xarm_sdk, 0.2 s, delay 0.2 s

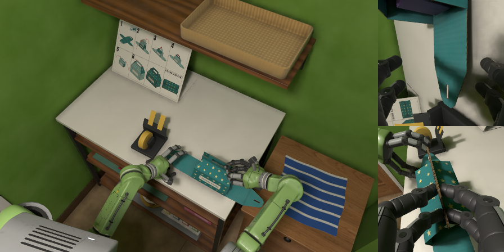R 637 -95 137, 11 87 -47, 96 -21 -16, 0, tips 18 -9 143, 18 4 143, -18 13 143, -18 -1 142. L 602 124 64, 79 -22 -57, -55 15 -82, 100, tips 18 58 147, 18 -58 147, -18 -58 147, -18 58 147. Base. Camera 78 -238 1232, 50 28 -82, 48 -87 -1
right.set_servo_cartesian([637.2, -95.3, 136.7, -160.8, -59.9, 61.0])
right.set_gripper_position(0)
right.move_thumb(18.5, -9.3, 142.8)
right.move_index(18.4, 4.0, 143.1)
right.move_middle(-18.4, 13.3, 142.7)
right.move_ring(-18.4, -1.3, 142.1)
left.set_servo_cartesian([602.1, 123.7, 64.0, -125.1, 0.0, -105.7])
left.set_gripper_position(671)
left.move_thumb(18.5, 58.0, 146.9)
left.move_index(18.4, -57.6, 146.6)
left.move_middle(-18.4, -57.6, 146.9)
left.move_ring(-18.4, 57.5, 146.8)
base.move(0.0, 0.0, 0.0)

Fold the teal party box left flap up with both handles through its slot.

right.set_servo_cartesian([636.4, -96.2, 132.5, -159.9, -59.5, 60.3])
right.move_thumb(18.4, 4.7, 135.3)
right.move_index(18.4, -21.0, 126.0)
right.move_middle(-18.4, -5.7, 133.7)
right.move_ring(-18.4, 21.0, 127.0)
left.set_servo_cartesian([635.4, 123.9, 64.9, -125.2, 0.0, -105.7])
left.set_gripper_position(673)
left.move_thumb(18.5, 58.3, 147.0)
left.move_index(18.4, -57.9, 146.5)
left.move_middle(-18.4, -58.0, 146.8)
left.move_ring(-18.4, 57.6, 146.6)
base.move(0.2, 0.0, 0.0)
